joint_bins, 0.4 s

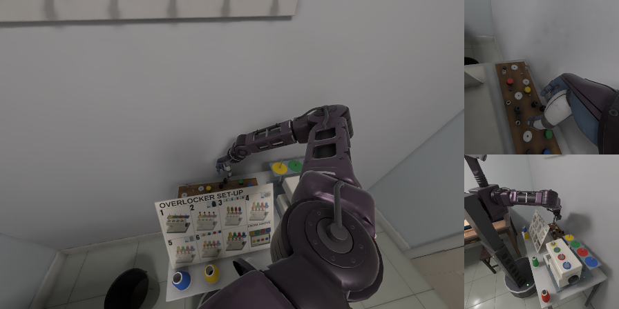R joints 89 77 -123 104 74 -30 38, 426 -325 192, -20 20 -96, 98 3 -19, 31, tips 13 9 105, 13 70 105, 5 37 63, -8 34 56, -18 33 51. Torso joints 771. Base. Head -45 46. Camera 107 -60 753, 49 -49 -72, -71 -71 0

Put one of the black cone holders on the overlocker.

71 89 134 78 102 180 156 100 128 128 128 128 128 128 128 128 128 128 128 128 128 128 128 128 128 128 128 128 128
